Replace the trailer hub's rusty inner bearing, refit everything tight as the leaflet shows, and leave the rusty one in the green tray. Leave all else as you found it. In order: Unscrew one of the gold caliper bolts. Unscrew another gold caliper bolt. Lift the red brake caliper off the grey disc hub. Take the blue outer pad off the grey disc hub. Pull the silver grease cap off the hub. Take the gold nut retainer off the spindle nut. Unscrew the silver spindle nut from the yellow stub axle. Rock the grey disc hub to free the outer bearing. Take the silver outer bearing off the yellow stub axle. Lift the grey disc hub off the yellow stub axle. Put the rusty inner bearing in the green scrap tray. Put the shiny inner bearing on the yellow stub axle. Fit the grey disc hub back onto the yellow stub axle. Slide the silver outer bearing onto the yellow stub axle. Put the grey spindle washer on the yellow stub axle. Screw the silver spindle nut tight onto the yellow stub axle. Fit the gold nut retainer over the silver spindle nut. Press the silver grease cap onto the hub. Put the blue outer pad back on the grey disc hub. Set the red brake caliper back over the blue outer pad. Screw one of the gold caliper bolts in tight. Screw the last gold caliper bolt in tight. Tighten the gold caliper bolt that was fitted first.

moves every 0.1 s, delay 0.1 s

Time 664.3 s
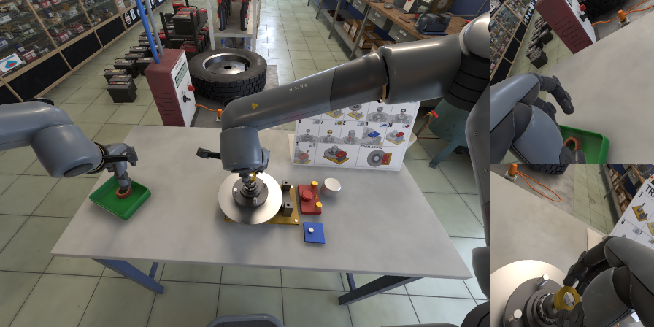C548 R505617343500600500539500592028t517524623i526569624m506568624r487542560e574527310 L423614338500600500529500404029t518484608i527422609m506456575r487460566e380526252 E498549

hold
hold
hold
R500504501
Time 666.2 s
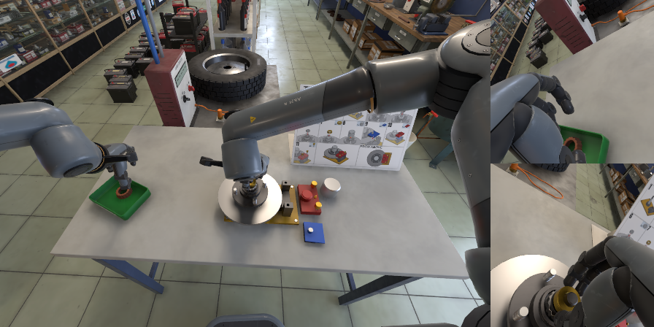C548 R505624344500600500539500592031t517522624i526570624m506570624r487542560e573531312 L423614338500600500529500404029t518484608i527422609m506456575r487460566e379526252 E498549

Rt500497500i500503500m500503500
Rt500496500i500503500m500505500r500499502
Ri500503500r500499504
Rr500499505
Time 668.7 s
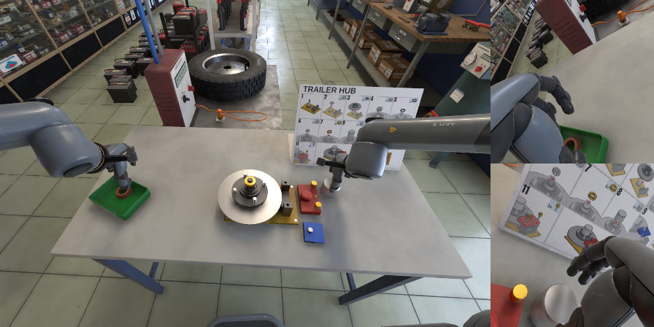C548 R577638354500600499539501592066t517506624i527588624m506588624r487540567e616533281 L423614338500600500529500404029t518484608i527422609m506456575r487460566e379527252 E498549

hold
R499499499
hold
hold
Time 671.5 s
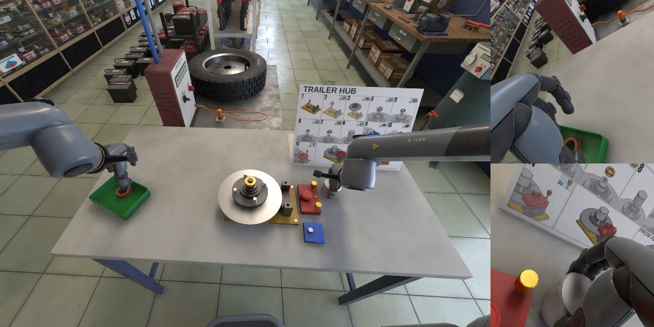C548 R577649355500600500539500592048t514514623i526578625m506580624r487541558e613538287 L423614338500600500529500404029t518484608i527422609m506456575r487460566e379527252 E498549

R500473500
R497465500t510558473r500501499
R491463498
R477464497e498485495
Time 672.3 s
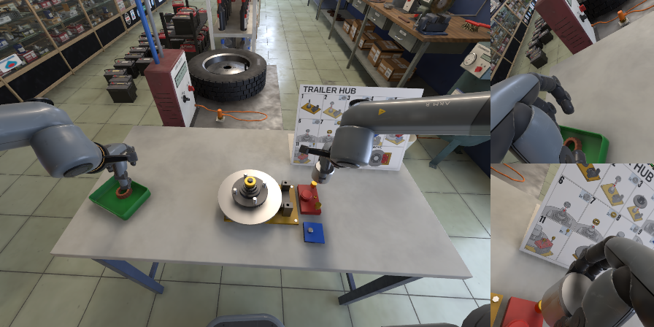C548 R556621352500600500539500592048t514514623i526578625m506580624r486542556e611527285 L423614338500600500529500404029t518484608i527422609m506456575r487460566e380526252 E498549

R446475491t511558472
R445481491
R442488491e461493531
R441494491e453496532
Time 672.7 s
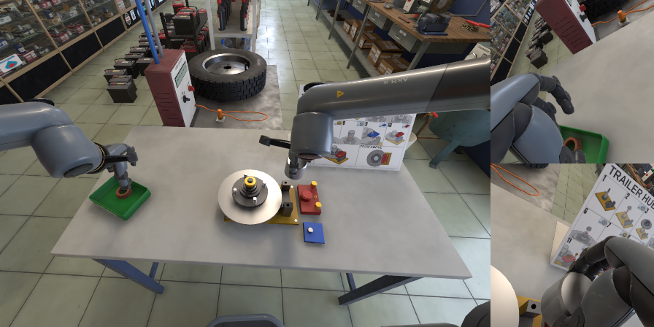C548 R531612348500600500539500592048t516515623i526579625m506580624r486542556e597523297 L423614338500600500529500404029t518484608i527422609m506456575r487460566e379527252 E498549

R441498492
R444502492
R452505492
R472504495
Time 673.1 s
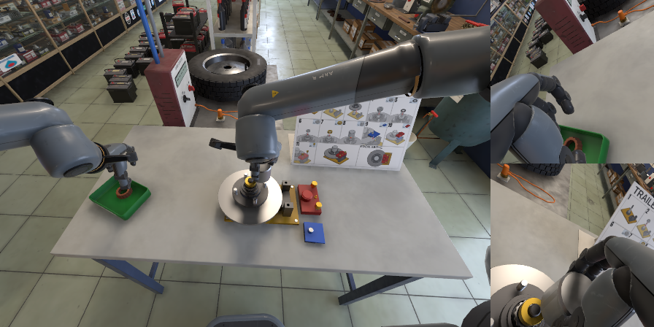C548 R507613344500600500540500592048t517515623i526579625m506580624r486542556e577525309 L423614338500600500529500404029t518484608i527422609m506456575r487460566e380526252 E498549

R491501498
hold
hold
hold
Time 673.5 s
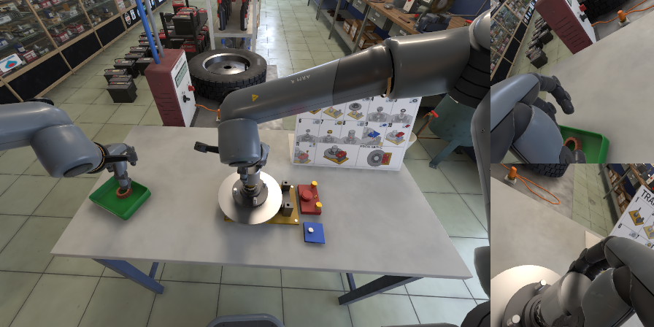C548 R505613344500600500539500592048t517515623i526579625m506580624r486542556e574525310 L423614338500600500529500404029t518484608i527422609m506456575r487460566e379526252 E498549

hold
R500509501
R500518501
R500521500
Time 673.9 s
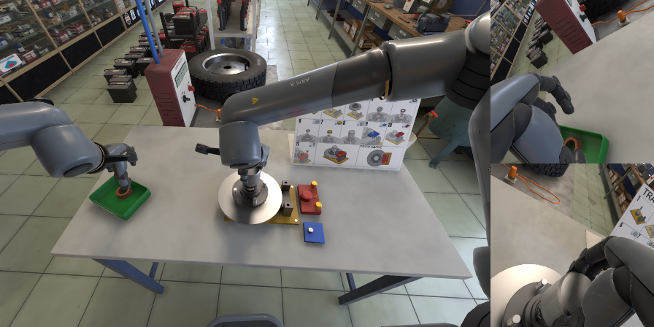C548 R505617344500600500539500592048t517515623i526579625m506580624r486542556e574527311 L423614338500600500529500404029t518484608i527422609m506456575r487460566e380527252 E498549

R500520500
R501516499
R500511499
R500508500
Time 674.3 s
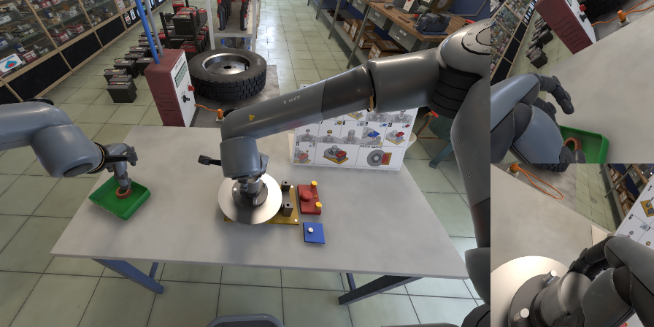C548 R505624344500600500539500592048t517515623i526579625m506580624r486542556e572531312 L423614338500600500529500404029t518484608i527422609m506456575r487460566e380527252 E498549

R500508500
R500509499
R500508499
R500508500
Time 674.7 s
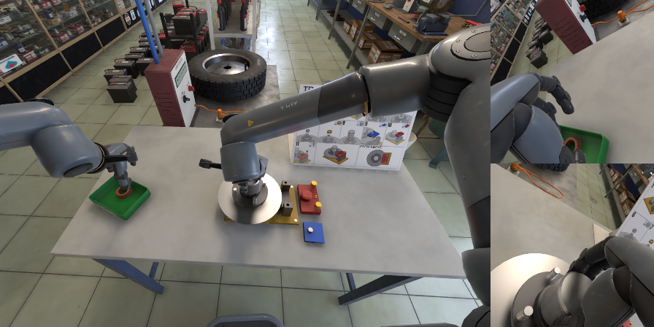C548 R505626344500600501539499592048t517515623i526579625m506580624r486542556e571532313 L423614339500600500529500404029t518484608i527422609m506456575r487460566e379527252 E498549

R500508500
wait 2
R500505500
R500502500
R500500500
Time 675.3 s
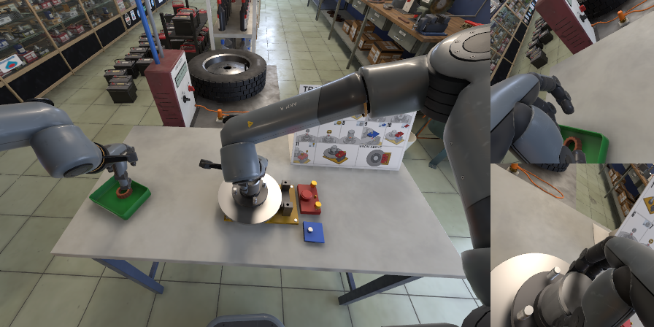C548 R505626344500600501539499592048t517515623i526579625m506580624r486542556e571532313 L423614338500600500529500404029t518484608i527422609m506456575r487460566e379527252 E498549

R500498500
R499497500
hold
hold
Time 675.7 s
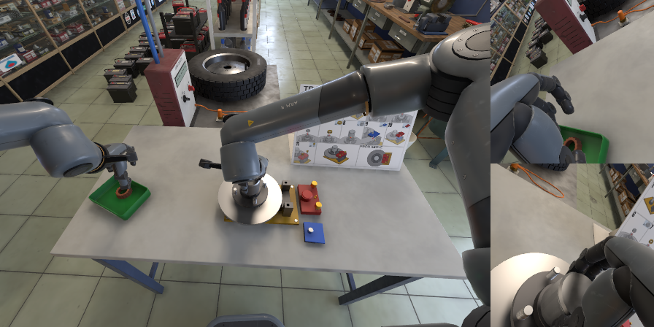C548 R505626344500600500539500592048t517515623i526579625m506580624r486542556e571532313 L423614338500600500529500404029t518484608i527422609m506456575r487460566e379527252 E498549

R499499500
R499501500t506547484i498475494m500476493
Rt502517498i499491499m500491499
R500501500t500499500i500501500m500500501
Ri500501500m500501500
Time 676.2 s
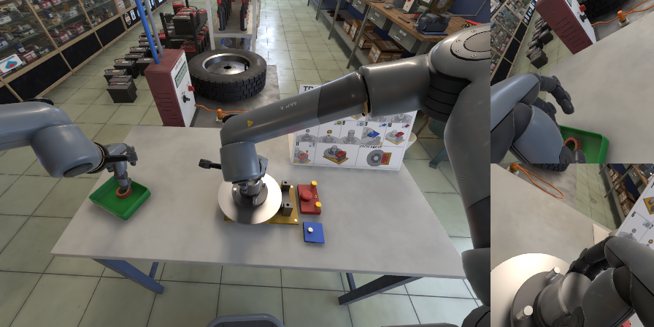C548 R505626344500600501539499592051t517512624i527579625m506581625r486542556e571532313 L423614338500600500529500404029t518484608i527422609m506456575r487460566e379527252 E498549

Rt500500499i500502500m500502499
Rt500500499i500502500m500502499
Rt501496499i500505500m500505500r500499502
Rt500490500i501510500m500511500r500499505
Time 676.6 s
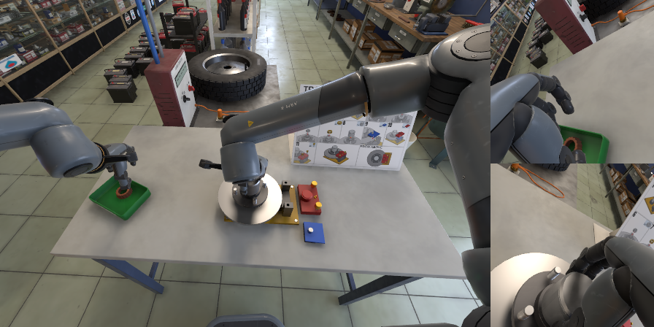C548 R505626344500600500539500592056t517510623i527583625m506584624r487542557e572532313 L423614338500600500529500404029t518484608i527422609m506456575r487460566e380527252 E498549

Ri501510500m500510500r500499505
Rt500496501i500505500m500505500r500499506
Rt500501501i500499500m500499500r500499505
R500500500i500496499m500497500r500499504
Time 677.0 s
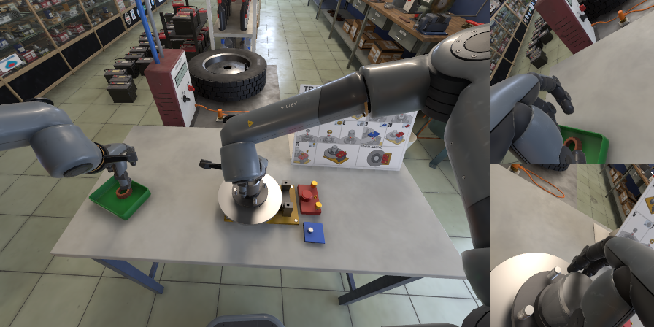C548 R505626344500600500539500592072t517503624i528591625m506593625r487540564e572532313 L423614338500600500529500404029t518484608i527422609m506456575r487460566e379527252 E498549

Rt500502500i500497500m500496500
Ri500499500m500497500r500500501
hold
R503500497500499500500t500502500i500497500m500498500
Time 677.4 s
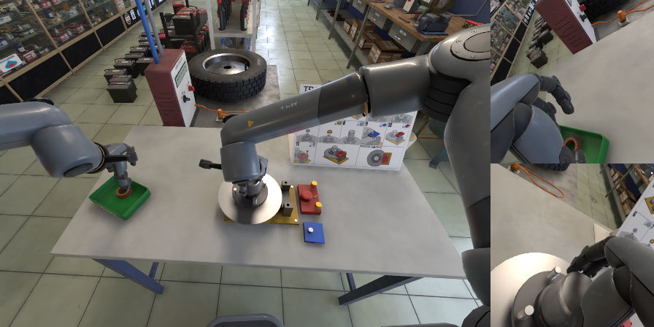C548 R505626344500600500539500592067t517505624i527588625m506589625r487540566e571532313 L423614338500600500529500404029t518484608i527422609m506456575r487460566e379527252 E498549

R521499487500496500500t500507500i499492500m500492500
R540498476500492500500t500512500i499488500m500488500
R549498469500490500500t500511500i500501500m500488500e547483476
R550498468500489500500t500510500i500504500m500488500e548484470
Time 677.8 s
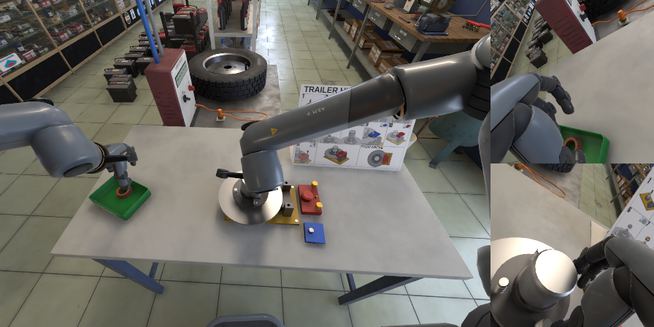C548 R519626335500600500529500596047t517515624i527580625m506577625r487540566e586527306 L423614338500600500529500404029t518484608i527422609m506456575r487460566e380526252 E498549

R549498470500489500500t500509500m500495500e550488463
R548501471500490500500t500502500m500496500e551492457
R546508471500490500500t500503500m500498500
R543515472499491500500t500504499i500497500m500497499
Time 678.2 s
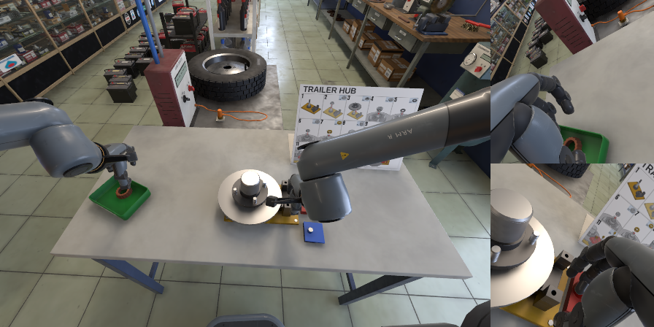C548 R541628323499600501513499599040t517521624i527586625m506571625r487540566e608524288 L423614338500600500529500404029t518484608i527422609m506456575r487460566e380527252 E498549

R534526478499493500500t502523493i499487499m500489496r500500498
R523533485500495500500t500501500i500496500m500500501r500500501
R512523493i500495500m500503502r500500501
R503508499i500495500m500505502
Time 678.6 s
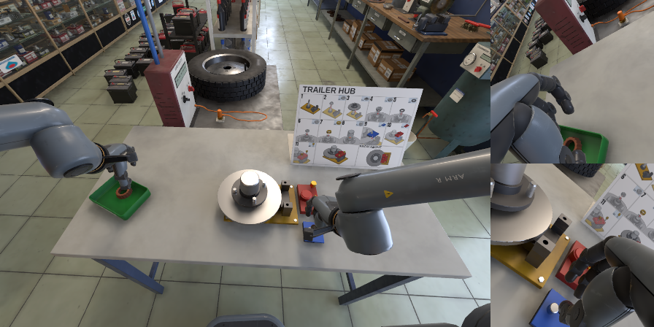C548 R552639316499600500505500600028t517528623i526578625m506568625r487540567e616530279 L423614338500600500529500404029t518484608i527422609m506456575r487460566e379527252 E498549

Ri500495500m500502500
Ri500495500
Ri500496500
hold
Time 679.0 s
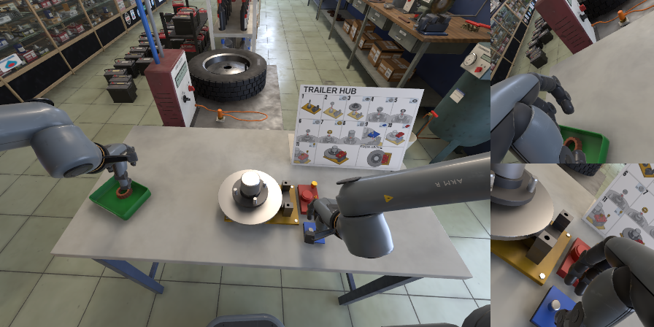C548 R552639316500600500505500600030t517524624i526571625m506570625r487540567e616530279 L423614338500600500529500404029t518484608i527422609m506456575r487460566e379527252 E498549

R500500501
R500500501
R500499501
hold
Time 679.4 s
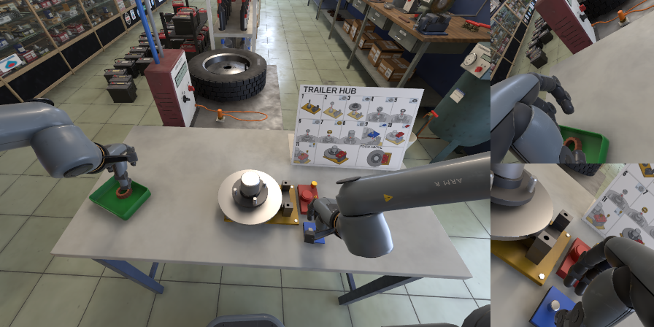C548 R552639316500600500505500600029t517524624i526570625m506570625r487540567e616530279 L423614338500600500529500404029t518484608i527422609m506456575r487460566e380526252 E498549

hold
hold
R500513502500504500500
R500526504500507500500
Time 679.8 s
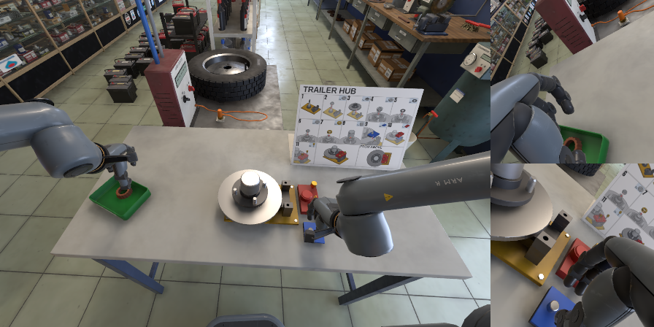C548 R552641317500600500508500600029t517524624i526570625m506570625r487540567e615531282 L423614338500600500529500404029t518484608i527422609m506456575r487460566e379527252 E498549

R499527503499505500500
R499521501
R500511499500501500500
hold
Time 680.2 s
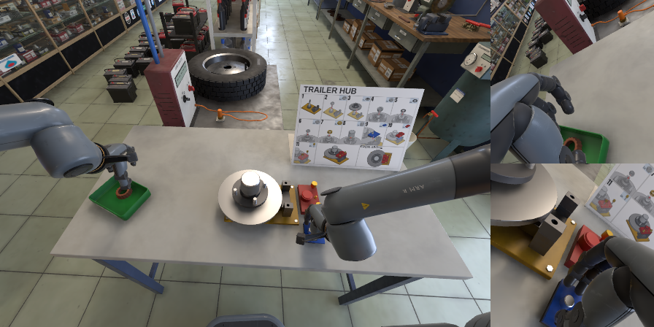C548 R552650317500600500513500599029t517524624i526570625m506570625r487540567e611538289 L423614338500600500529500404029t518484608i527422609m506456575r487460566e380526252 E498549

R500500499
Rt500502500i500497500m500497500
Rt500505500i500495500m500495500
Ri500495500m500495500
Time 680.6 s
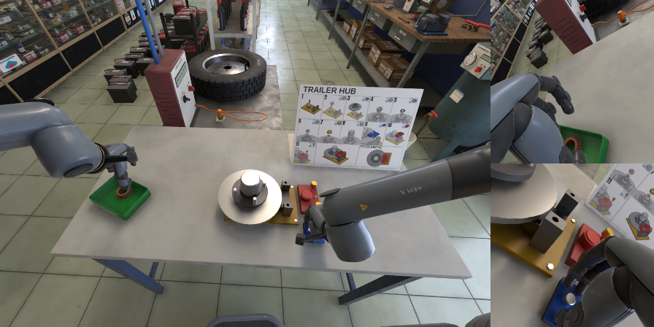C548 R552650317500600500513500599024t517526624i525567625m506567625r487540567e611538289 L423614338500600500529500404029t518484608i527422609m506456575r487460566e379527252 E498549

Rt500504500i500495500m500495500
Rt500504500i500495500m500495500
Rt500504500i500495500m500495500
Rt500504500i500495500m500495500
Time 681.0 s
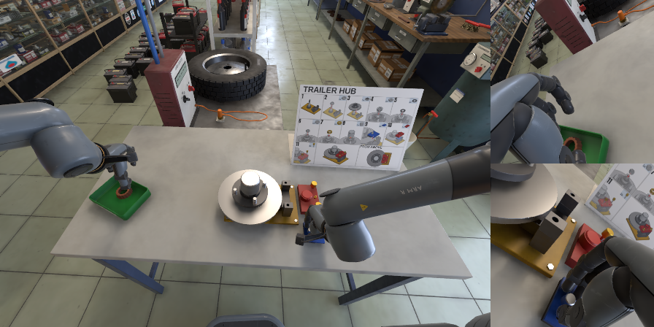C548 R552650317500600500513500599013t517531624i525561625m506561625r487540567e611538289 L423614338500600500529500404029t518484608i527422609m506456575r487460566e379527252 E498549

Rt500504500i499495500m500495500
Rt500504500i500498500m500495500
Rt500504499i500498499m500498499
Rt501510496i500495497m500496497r500500498
Rt501517494i499491497m500493496r500500497
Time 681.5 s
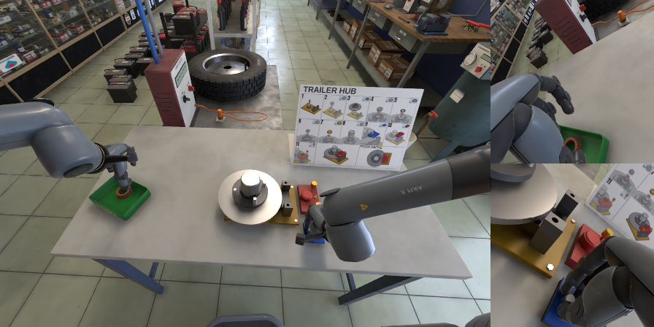C548 R552650317500600500513500599008t517534624i525559625m506557625r487540567e611538289 L423614338500600500529500404029t518484608i527422609m506456575r487460566e379527252 E498549

Rt501517494i499491497r500500497
Ri499490497m500493497r500500497
Rt502516494r500500497
Rr500500497
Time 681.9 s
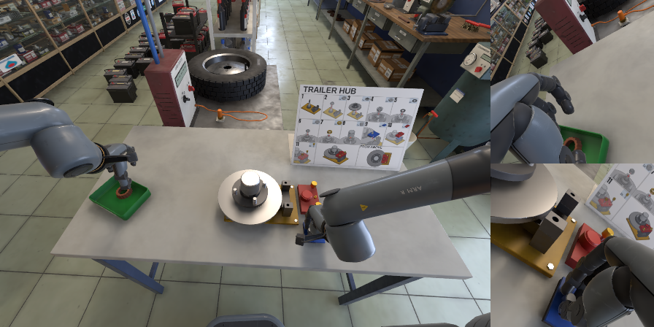C548 R552650317500600500513500599005t517535623i524558625m506557624r487540563e611538289 L423614338500600500529500404029t518484608i527422609m506456575r487460566e379526252 E498549

Rr500500497
R500498500
R500487500r500501497e502489494
R500474500e504481486
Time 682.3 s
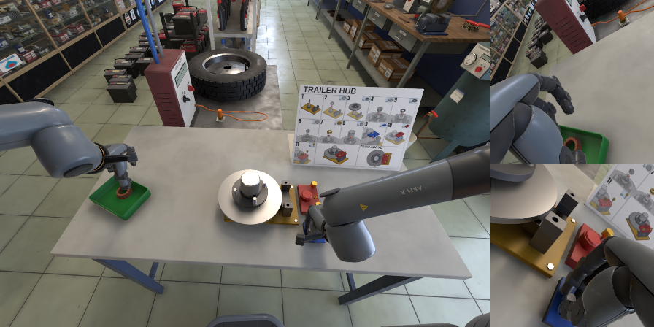C548 R552649317500600500513500599005t517536623i524558625m506557624r487540559e612536288 L423614338500600500529500404029t518484608i527422609m506456575r487460566e379526252 E498549

R500468501
R498467502m500492496r500501499
R492466508501499500500
R485467516501498500500
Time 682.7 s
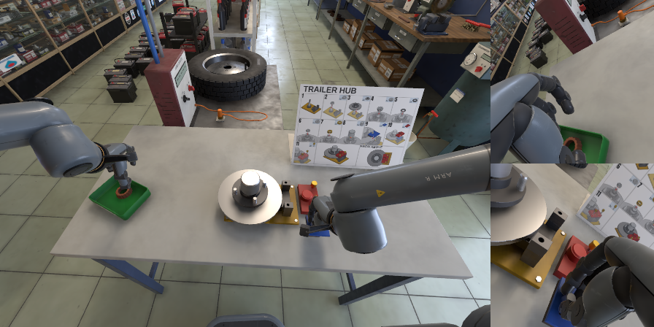C548 R551635318500600500513500599005t517536623i524558625m506557624r487542557e615527280 L423614338500600500529500404029t518484608i527422609m506456575r487460566e379527252 E498549

R475476528500497499500
R465485538499497499500
R460492542499497500500
R462498540500497500500e465499535
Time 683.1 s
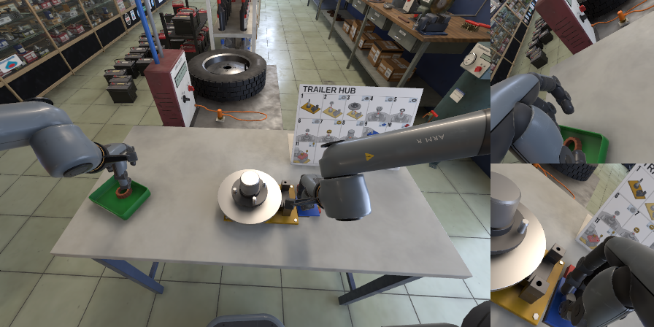C548 R539626331500600500509500600005t517536623i524558625m506557624r487542557e604523291 L423614338500600500529500404029t518484608i527422609m506456575r487460566e379527252 E498549

R472511530501497500500e469506530
R483522518501498501500
R493518508
hold
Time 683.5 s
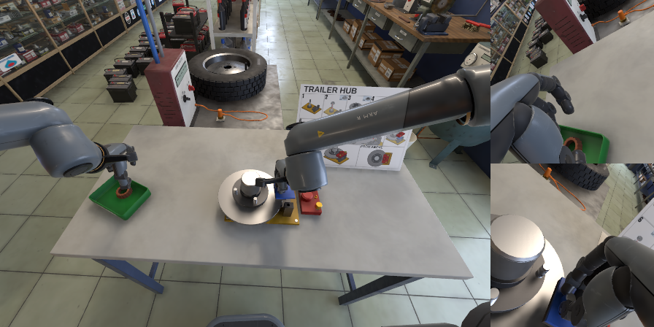C548 R528632342500600499505501600005t517536623i524558625m506557624r487542557e594527301 L423614338500600500529500404029t518484608i527422609m506456575r487460566e380526252 E498549

hold
hold
hold
hold
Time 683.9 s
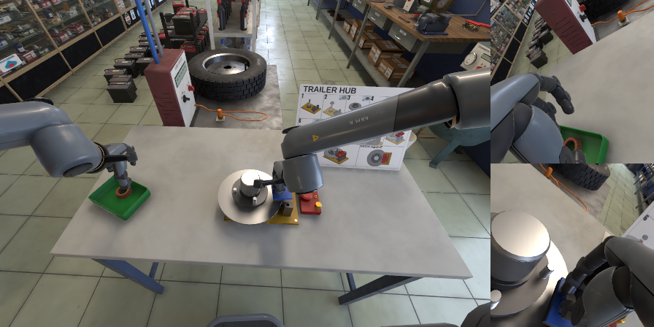C548 R528632343500600500505500600005t517536623i524558625m506557624r487542557e594528301 L423614338500600500529500404029t518484608i527422609m506456575r487460566e379527252 E498549

R501501500501504500500
R501502501501506501500
R500505500501504501500
R500507500500502500500
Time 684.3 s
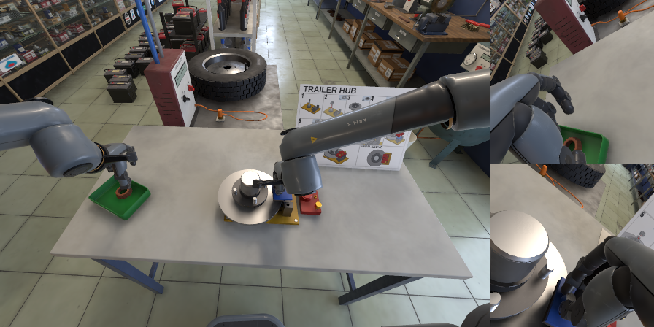C548 R528633343499600501511499599005t517536623i524558625m506557624r487542557e593529302 L423614338500600500529500404029t518484608i527422609m506456575r487460566e379527252 E498549

R501508500
R501507500
R500505499
R500502499
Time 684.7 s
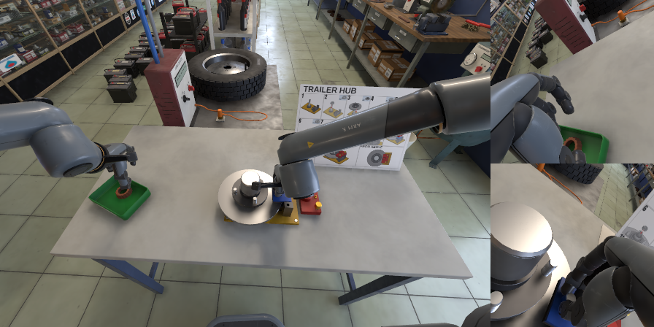C548 R528636343499600501512499599005t517535623i524558625m506556624r487542557e593531304 L423614338500600500529500404029t518484608i527422609m506456575r487460566e379526252 E498549

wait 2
Rt502512496i499493497m500495498r500501500
R500501499t501504499i500498499m500498499
Rt500499500i500501500m500501500r500499500
Rt500499500i500501500m500501500r500499500
Rt500498500i500502500m500502500
Rt500498500i500503500m500502500
